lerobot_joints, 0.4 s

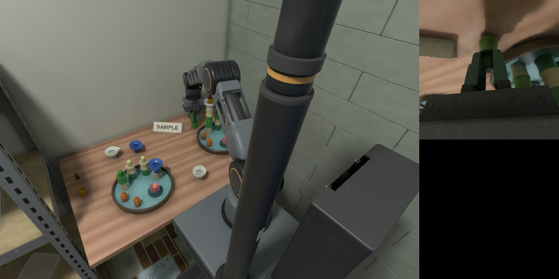R joints 18 52 70 0 65 2, 584 -166 58, -12 4 -99, -34 -94 0, 15. Torso joints 518. Base. Camera -175 357 704, 59 -48 -65, -61 -79 4
{"j1.pos": 17.6, "j2.pos": 52.4, "j3.pos": 69.9, "j4.pos": 0.2, "j5.pos": 65.2, "j6.pos": 2.2, "grip.pos": 16, "t1.pos": 517.7, "forward.pos": 0.0, "left.pos": 0.0, "turn_left.pos": 0.0}

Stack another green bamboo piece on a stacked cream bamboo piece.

{"j1.pos": 11.2, "j2.pos": 41.8, "j3.pos": 83.0, "j4.pos": 1.1, "j5.pos": 62.7, "j6.pos": 8.0, "grip.pos": 10, "t1.pos": 517.8, "forward.pos": 0.0, "left.pos": 0.0, "turn_left.pos": 0.0}
